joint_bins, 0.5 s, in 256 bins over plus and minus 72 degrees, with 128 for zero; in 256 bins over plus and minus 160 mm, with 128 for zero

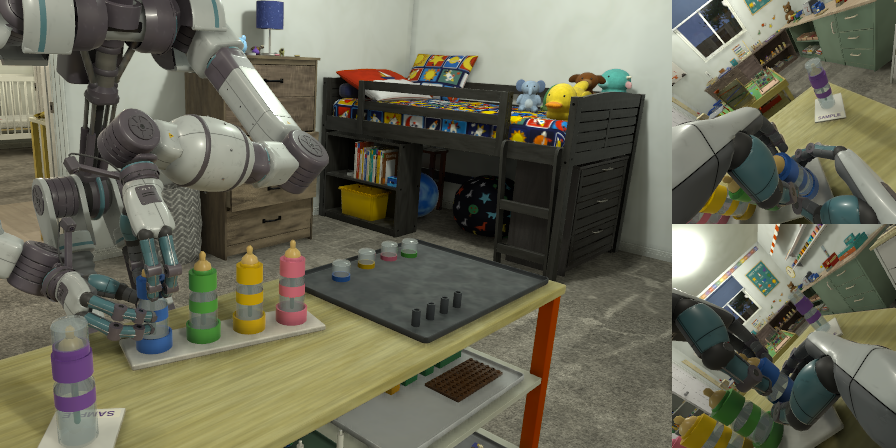R joints 33 64 -67 116 118 47 19, 566 -228 76, 64 73 -25, 75 -66 -1, 42, tips 21 26 153, 29 88 154, 6 89 154. L joints 70 8 -78 106 16 -96 75, 571 -228 133, 0 0 -100, -99 13 0, 55, tips 22 -20 153, 30 -95 155, 6 -96 155. Torso joints 501. Base. Camera 1442 -705 509, -66 70 -27, 72 69 4

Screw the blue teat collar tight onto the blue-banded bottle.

128 128 128 128 128 128 128 59 128 128 128 128 128 128 128 128 128 129 130 128 129 131 134 122 91 128 128 128 128 135 128 128 134 128 128 128 128 128
